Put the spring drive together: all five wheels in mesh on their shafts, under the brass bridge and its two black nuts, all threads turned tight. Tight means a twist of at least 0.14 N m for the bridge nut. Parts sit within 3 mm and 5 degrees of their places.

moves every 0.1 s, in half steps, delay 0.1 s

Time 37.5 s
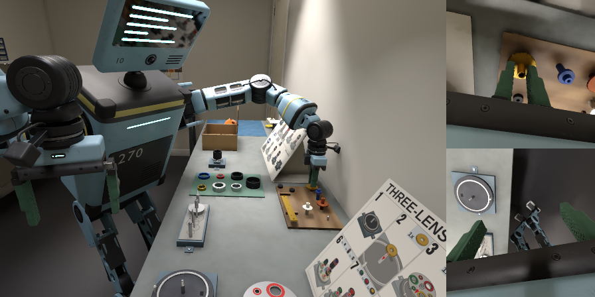C520 R441566344500600500404500471110e368536342 L589622479499600500494500400012e541537532

hold
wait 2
L500476500
L498450500500502500500e495490518
L489426494500512500500e494494529
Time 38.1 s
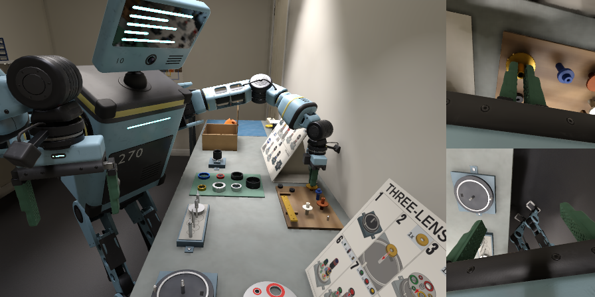C520 R442566344500600500404500471110e368536342 L589618479499600500494500400010e541535534

L477416491500524500500e493496533
L455422479500532500500e493500531
L432442468500536500500
L417464461500536500500
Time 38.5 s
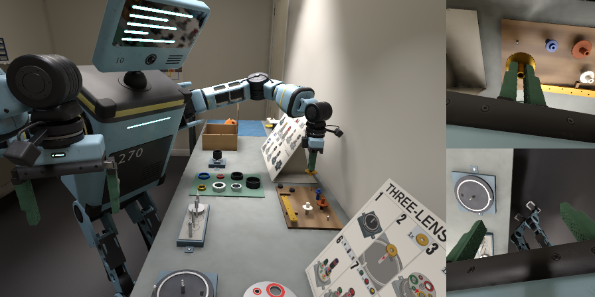C520 R441566345500600500404500471110e368536342 L583603477500600500478500402010e540535540

L409478456500536500500
L405494456500536502500
L406498454500536502500e501486482
L408500454500536502500e501486478
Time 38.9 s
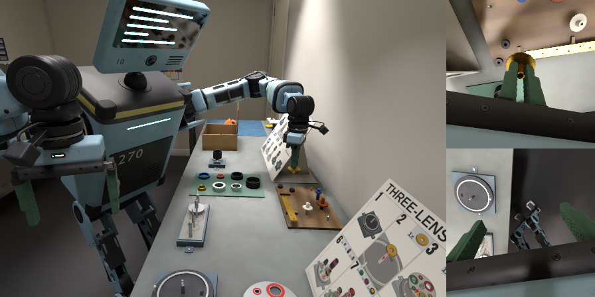C520 R441566345500600500404500471110e368536342 L561598467500600500449500414010e539532540

L407500456500536500500e502488472
L405502456500538500500e501484464
L406498454500538502500
L405498456500536502500
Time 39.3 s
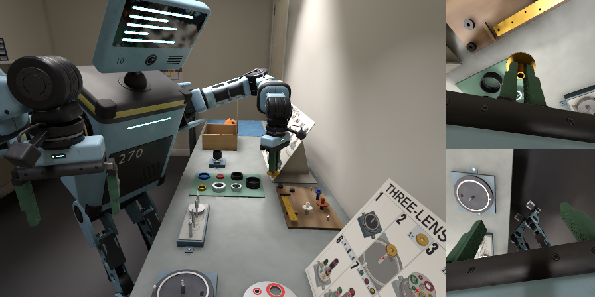C520 R441566345500600500404500471110e368536342 L543598458500600500429500429010e539529534

L407500456500536502500
L407500456500536500500e497484439
L405500456498536500500e493484434
L405498456498536502500e490486430
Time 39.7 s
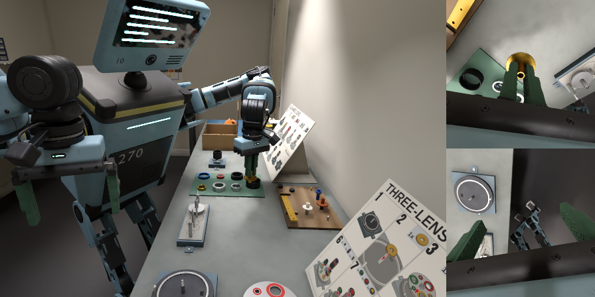C520 R441567345500600500404500471110e368536342 L519598447500600501411500455010e538525519

L407498456500536502500e487486425
L407500456500536500500
L405502456500536500500
L407502456500536500500
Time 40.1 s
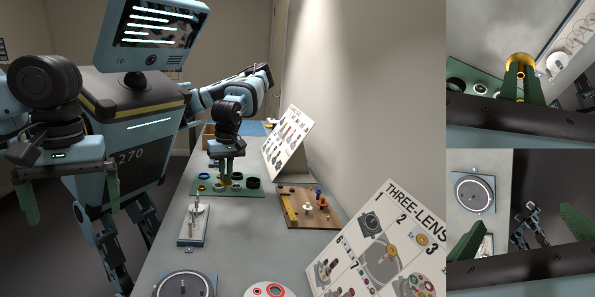C520 R441566345500600500404500471110e368536342 L501598439500600500402500478010e536523506

L415506459500534502500e471500421
L436514470500524502500e475500440
L460520482498514500500
L483516491498508500500
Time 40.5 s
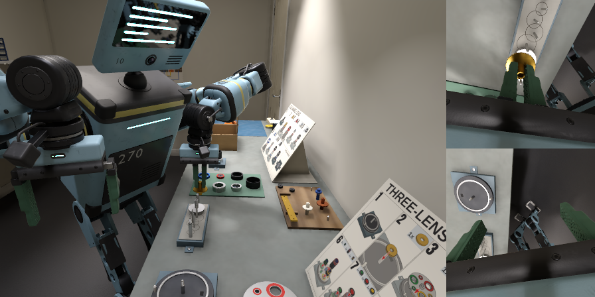C520 R441567344500600500404500471110e368536342 L482600430499600501400499503010e529523487

hold
hold
hold
L502512498502498500500
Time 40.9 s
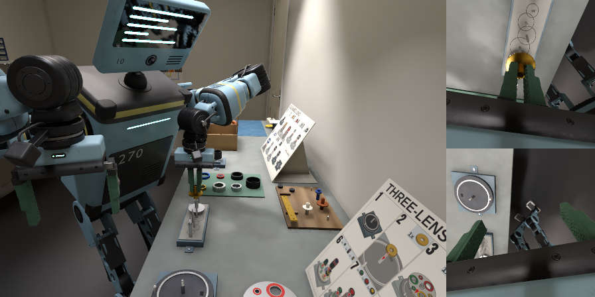C520 R441566345500600500404500471110e368536342 L480602430499600500400499506010e529524486

L504524499
L502526498
L500522498
L500524500
